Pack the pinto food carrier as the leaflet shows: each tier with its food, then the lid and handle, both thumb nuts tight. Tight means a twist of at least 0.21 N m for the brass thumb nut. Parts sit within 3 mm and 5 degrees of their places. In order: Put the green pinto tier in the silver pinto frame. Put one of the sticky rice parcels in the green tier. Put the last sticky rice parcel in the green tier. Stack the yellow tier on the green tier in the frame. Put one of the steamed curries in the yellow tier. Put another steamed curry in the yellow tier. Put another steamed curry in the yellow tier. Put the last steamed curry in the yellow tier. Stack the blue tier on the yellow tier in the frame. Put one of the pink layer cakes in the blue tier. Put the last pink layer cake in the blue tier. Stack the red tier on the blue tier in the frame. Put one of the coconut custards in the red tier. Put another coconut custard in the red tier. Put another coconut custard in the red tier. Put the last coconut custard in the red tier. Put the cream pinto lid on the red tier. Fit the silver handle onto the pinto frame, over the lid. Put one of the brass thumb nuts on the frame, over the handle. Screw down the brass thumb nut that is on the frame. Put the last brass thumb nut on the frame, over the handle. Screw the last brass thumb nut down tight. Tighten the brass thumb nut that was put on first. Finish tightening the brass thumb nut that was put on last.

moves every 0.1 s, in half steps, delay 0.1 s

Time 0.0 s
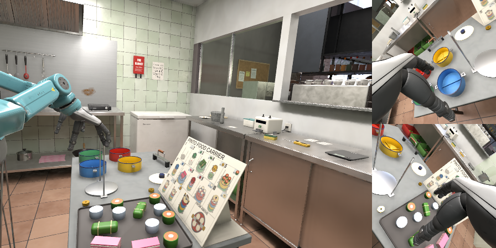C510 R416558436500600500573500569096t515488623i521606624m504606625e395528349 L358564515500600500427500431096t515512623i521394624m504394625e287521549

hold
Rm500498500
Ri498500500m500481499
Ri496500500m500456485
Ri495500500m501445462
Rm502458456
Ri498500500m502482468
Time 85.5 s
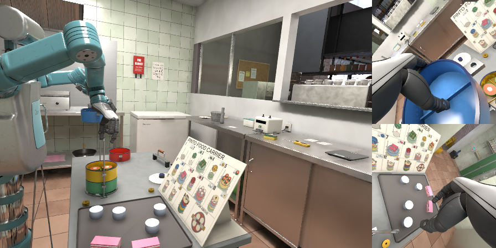C510 R425557458491599488582501443032t515514625i515578625m507544574e421475418 L398544522504600503411505454065t515494624i522415625m504415625e349495581

R560554425505522495500i500499500e508552425 L558516409500502500500e565510414
R561552427503522495500i500498500e505564422 L555524414e552512419
R560554425503522495500i501500500e501568427 L545526430
R560554425503522495500i500501500e495566429 L530522452499502498500
R561554427503522495500i500501500e488562435 L516512477e510506483
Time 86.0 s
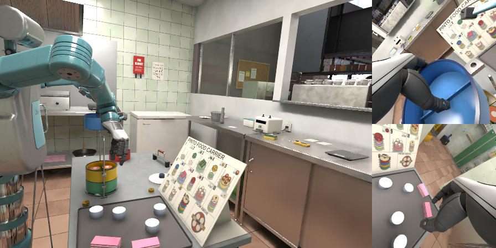C510 R442572438492599493568500427030t515515625i515577626m507544574e422489398 L411549500503600503411505455065t515494624i522415625m504415625e365496559

R561552427503522495500t500501500e485556444 Le504506493
R560554425503520495500e485554454
R560552425502520493500i500499500e487542466 L500500500498500501500
R561554427502522493500e490534478 L500500500
R561552429504522493500t500501500e492536486
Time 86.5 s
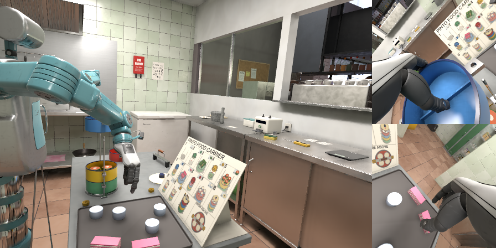C510 R458586419495600497553500415030t515516625i515578625m507544574e419504384 L413550498504600503411505455065t515494624i522415625m504415625e366498556

R561554427505522495500
R559558430503520495500
R552568440502518493500
R540576456500514494500
R523572477
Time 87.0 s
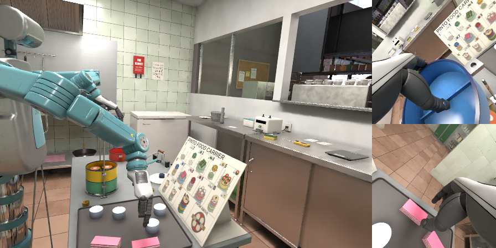C510 R473603400499600500536500407029t516517625i515577626m507544574e418513384 L413550498504600502411505455065t515494624i522415625m504415625e366497556

R509556495501502498500
R501530504
R499510502
hold
hold
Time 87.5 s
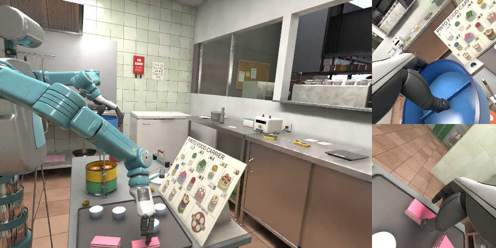C510 R475612398500600500534500406029t516517625i515577626m507544574e420520388 L413550498504600502411505455065t515494624i522415625m504415625e366497556

L500522500
L500544500501500502500
L500556500
L500552500501500502500
L500540500e503516495
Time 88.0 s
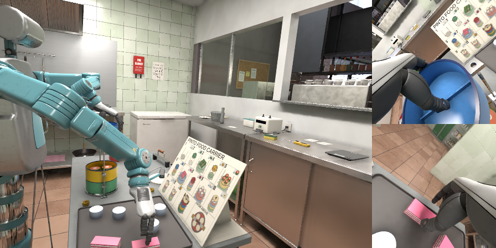C510 R475612399500600500534500406029t516517625i515577626m507544574e420520388 L413559498503600503411504455065t515494624i522415625m504415625e367502556

L500524500
L500514500
L500512500
hold
L500500500
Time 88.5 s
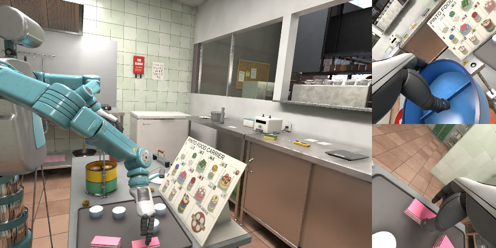C510 R475612399500600500534500406029t516517625i515577626m507544574e420520388 L413565498503600503411504455065t515494624i522415625m504415625e367505555

hold
hold
L500526500
L500556500
L498578501
L500586500498500501500e500546492
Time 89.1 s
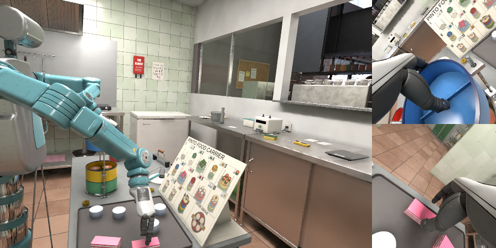C510 R475612399500600500534500406029t516517625i515577626m507544574e420520388 L413575499503600503411504455065t515494624i522415625m504415625e367512554

L500586500e499546488
L500576500e497542488
L498554501e498530492
L498534501t501478498i499514499m501507499
L500516500t500492500i499505500m500502500
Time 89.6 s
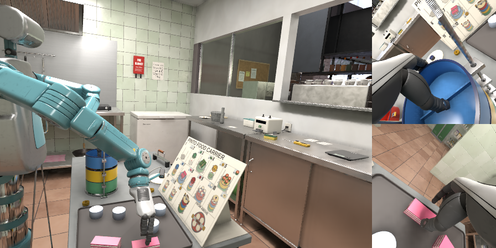C510 R475613399500600500534500406029t516517625i515577626m507544574e420520388 L413592499503600502411504455065t515494624i522415625m504415625e367520552

L500506500t500501500i500499500m500499500
Lt500501500m500499500
Lt500501500i500498500m500498500
Lt500502500i500498500m500498500
Lt500505500i500494500m500494500
L500500500t500506500i500493500m500493500
Lt500503500
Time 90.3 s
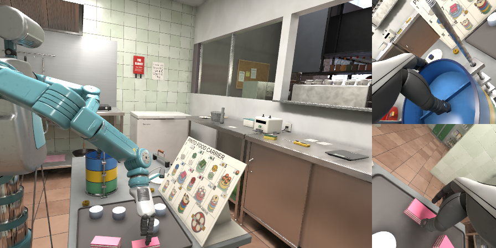C510 R475612399500600500534500406029t516517625i515577626m507544574e420520388 L413594498503600502411503455076t515500624i522409625m504409626e367522552

R502502499
R502514499t500504499i500495499
R501526502t500502500i500498500
R501530502t500503500i500497500
R500528500e503512518
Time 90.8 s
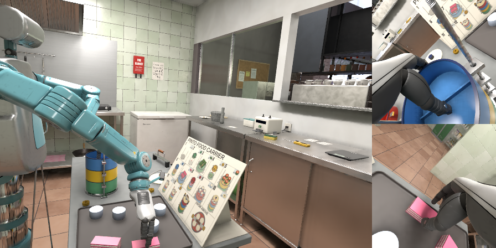C510 R475616399500600500534500406025t516519624i515575625m507544574e420522390 L413594498503600502411503455082t515502624i522405625m504405625e367522552

R500518500t499504500i500495500
R500508500t499504500
Rt500504500i500495500
Rt500504500i500495500
Rt500502500i500498500
Rt501506499i501495499m500500498
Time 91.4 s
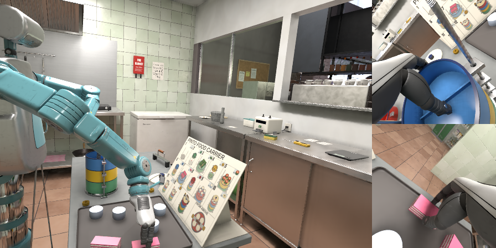C510 R475619399500600500534500406018t515523625i515569625m507544573e420524392 L413594498503600502411503455082t515502624i522405625m504405625e367521552

Ri501494498m500500497
Rt501508498i501492498m500500497
Rm500500497
Rt500507499m500500497
R498496501m500500497 L500494500
R499474502m500500497 L500470500
R498446507500496500500 L500440500
R487428527498488501500m500500497 L500414500
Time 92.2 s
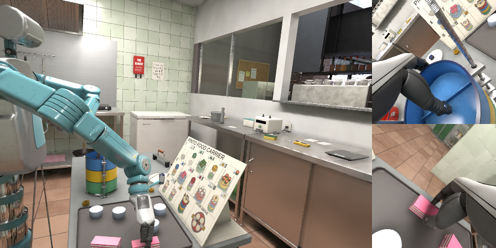C510 R475617399500600500534500406016t515525624i516568625m507544567e420522391 L413591498503600502411503455082t515502624i522405625m504405625e367520552

R476422550498478499500 L500400500e503440512
R467428569498470499500 L500392500e501434512
R463440577498464499500e500464492 L501392502e498436509
R460446580498464499500 L500392506e494438510
R460446582498464499500 L498396515e490442515
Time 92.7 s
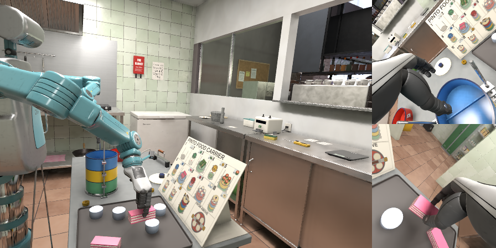C510 R468599412502600498554498416015t515525624i516567625m507544565e419512385 L413565499503600502411504455082t515502624i522405625m504405625e367505555

R460448582498464501500 L496416536e480454533
R460448582498464499500 L493442564
R458446582498462499500 L490484586
R458446582498462499500 L492520598
R460448582498464499500e512474530 L490542600
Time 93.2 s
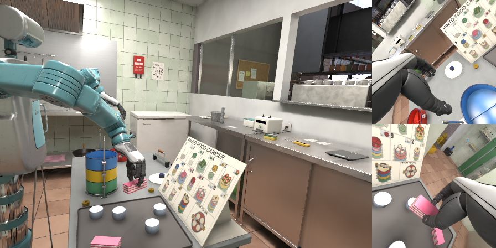C510 R458585434505600497579494438015t515525624i516567625m507544564e421506387 L411547511503600502411504455082t515502624i522405625m504405625e360496567

R460450580498464499500e513470534 L490546598
R455450577499464498500e512472536 L489548596e437524565
R452452575499464498500e510474537 L489548596499500498500e432520560
R453452577499464498500e510474543 L491546596
R452454575499464496500e509474541 L491550596
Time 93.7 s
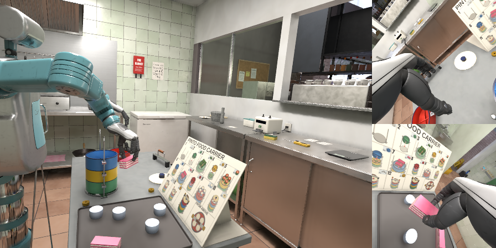C510 R446571455508600497594492468015t515525624i516567625m507544564e424499396 L409559537503600502411504455082t515502624i522405625m504405625e344502586

R450456574499462496500e507474542 L492552598
R449456572499462498500e504472545 L489550596
R445458571499464498500e505474546 L489550594
R444460569501464498500e501476548 L491550596
R442462568501462498500e498472546 L491552596
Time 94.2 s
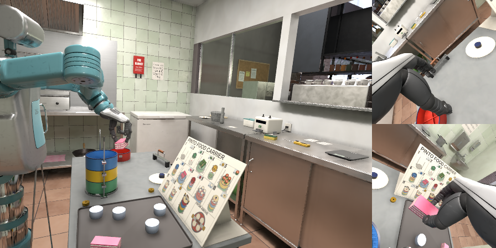C510 R431558476512599500599488505015t515525624i516567625m507544564e425490411 L406573565503600502411504455082t515502624i522405625m504405625e323509597

R439464566501462498500e496472547 L491552594
R437464565501464498500 L491548594501502498500
R436468561501464498500 L489552596
R443476551501470498500 L489550596
R457482539501476498500 L490552592e486510502
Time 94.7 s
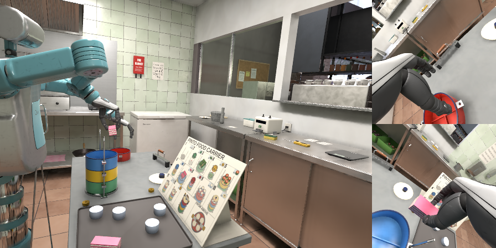C510 R416550492514599505593485535015t515525624i516567625m507544564e424485422 L403586588504600502410504456082t515502624i522405625m504405625e314513599

R477490521 L493564579
L495574564
R500500500501500502500 L496572536
L500558515
L501532502
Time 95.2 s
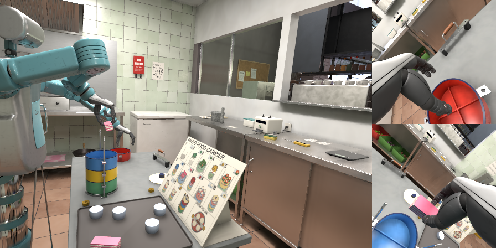C510 R410547498514599507588484544015t515525624i516567625m507544564e424484426 L401603607504600502410504456082t515502624i522405625m504405625e314519599

hold
hold
R500528500
R500560500e507530517
R500584500 L500502500
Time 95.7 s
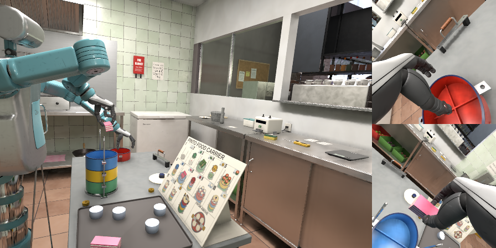C510 R410549497514599507588484544015t515525624i516567625m507544564e424485427 L401607607504600502410505456082t515502624i522405625m504405625e315522598

R502594499
R500600500e510566520
R499600498502498499500e503564520
R499594498e500562516
R499584498e496562516
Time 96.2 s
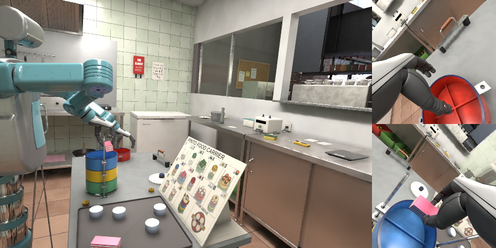C510 R410577497514599507588484545015t515525624i516567625m507544564e426504434 L401607607504600502410505456082t515502624i522405625m504405625e315522598

R500560500e497544511
R498538501t500505499i500496500m500501500e498526507
R498518501t500502500i500499500m500501500
R500508500t500499500i500501500m500499500
Rt500498500m500499500
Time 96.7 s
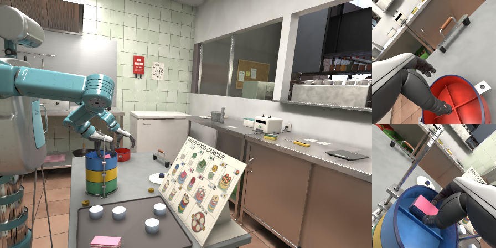C510 R410589497514599508588484545016t515525624i515568625m507544564e425511435 L401607607504600502410505456082t515502624i522405625m504405625e315522598

Rt500498500i500502500
Rt500498500
hold
Rt500504500i500497500m499500510
Rt500506500i500495500
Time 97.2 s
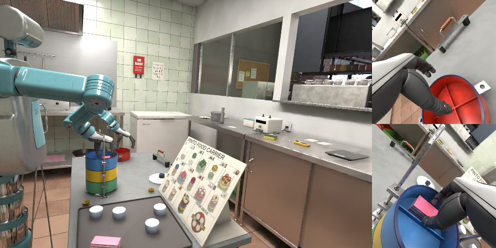C510 R410589497514599508588484545019t515522625i515570625m507543566e425511435 L401607607504600502410505456082t515502624i522405625m504405625e315522598

Rt500503500i500498500
Rt500504499i500496499m500501502
Rt501507498i501493498m500500497
hold
Rt501508499i501493499m500500497
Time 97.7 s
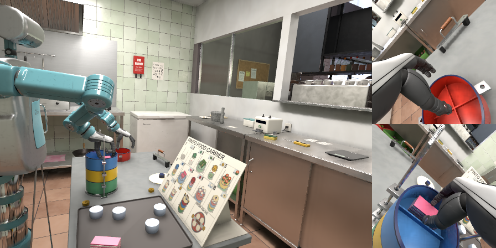C510 R410589497514599508588484545016t515525624i515568625m506543571e425511435 L401607607504600502410505456082t515502624i522405625m504405625e315522598

Rm500500497
Rt500507499m500500497
R500500500m500500497
R500498500
R500496500m500500497
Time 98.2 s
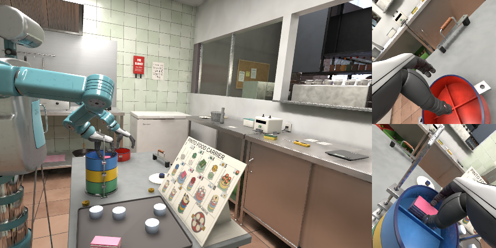C510 R410589497514599508588484545013t515526624i516567625m506543568e425511435 L401607607504600502410505456082t515502624i522405625m504405625e315522598

R500498500t500506499i500494499m500501498
Rm500501498
hold
R500502500i500495499
Rt500501500i500498500
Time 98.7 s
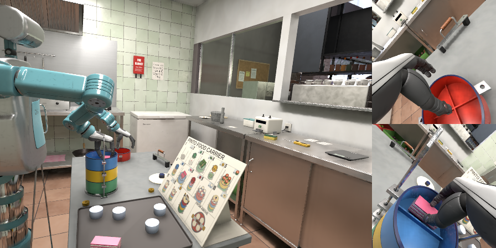C510 R410588497514599508588484545012t515528624i515565625m506544565e425511435 L401607607504600502410505456082t515502624i522405625m504405625e315522598

R500504500t500499500i500501500m500500501
Rt500498500i500502500
Rt500498500i500502500
Rt500497500i500503500
Rt500495500i500506500m500499501
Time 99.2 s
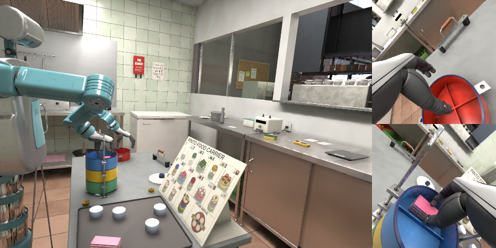C510 R410589497514599508588484545014t515526624i515567625m506544566e425511435 L401607607504600502410505456082t515502624i522405625m504405625e315522598

R500502500i500507500m500500502
Ri500506500m500500502
Ri500504500m500500506
Ri500501500m500500506
Ri500499500m500500505
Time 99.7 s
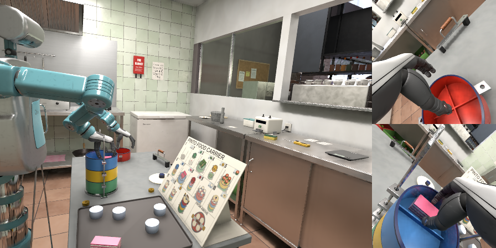C510 R410589497514599508588484545022t515522624i515574625m506544570e425511435 L401607607504600502410505456082t515502624i522405625m504405625e315522598

R500478500i500498500m500500503
R500446500
R500416500e501440489
R500398500e498428486
R500388500e496422478
